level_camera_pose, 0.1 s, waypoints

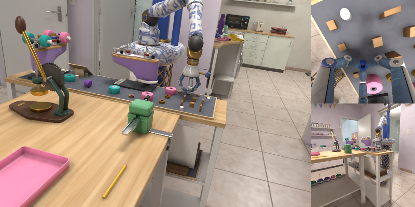R 211 430 1209, 0 100 -1, -89 0 -45, 19, tips 0 -17 132, 15 8 131, -16 9 132. Base. Camera 1246, 4 39 92, 100 -10 0
R553608552500600499411500455019t500500500i500500500m500500500 B500500500

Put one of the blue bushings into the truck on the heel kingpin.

R548598554500600500410500456004t500512493i485491488m516491488
